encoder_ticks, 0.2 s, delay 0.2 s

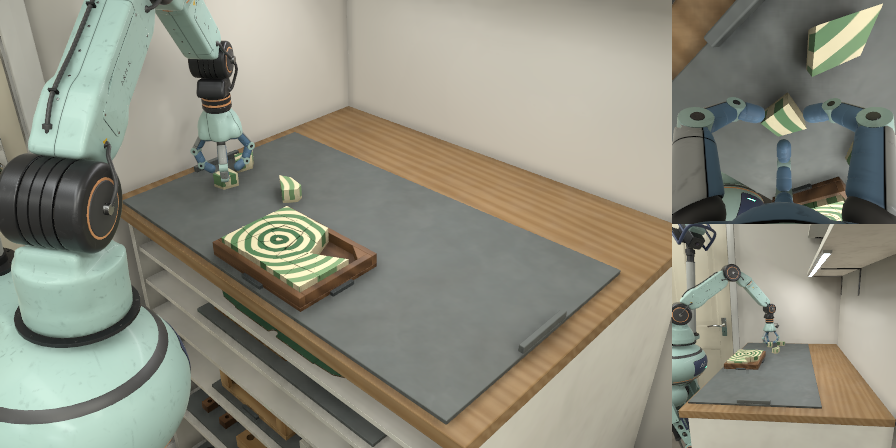R joints -36 42 90 -4 44 103, 445 326 916, 0 0 -100, 44 -90 0, 47, tips 0 -32 133, 27 16 133, -28 16 133. Torso joints 313. Base. Camera -273 -810 1592, 57 63 -52, 73 -68 -3
1642,2530,3076,2000,2546,3215,47,0,-32,133,27,16,133,-28,16,133,313,0,0,2048

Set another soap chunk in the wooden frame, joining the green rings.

1642,2530,3076,2000,2546,3215,16,0,-25,133,16,10,133,-17,10,132,313,0,0,2048
